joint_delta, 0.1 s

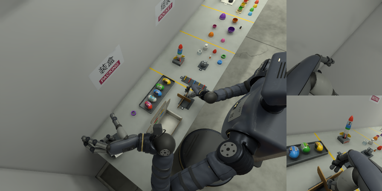R joints -3 24 -48 127 -33 -95 105, 395 -138 911, 38 18 -91, 60 -79 9, 24, tips 15 27 124, 24 66 125, 6 66 125, -10 40 66, -21 39 60. L joints 44 52 7 131 10 -87 109, 509 434 1486, 99 -11 -2, -11 -97 -22, 96, tips 15 12 123, 23 -106 124, 6 -106 125, -10 -40 66, -22 -39 60. Torso joints 812. Camera 255 461 2030, 32 -33 -89, -82 -56 -9

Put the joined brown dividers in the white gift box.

R527580511536620563402499t500501500i500500499m500500500r500500500l500500500 L499500500500500500500500t500500500i499500500m500500500r500500500l500500500
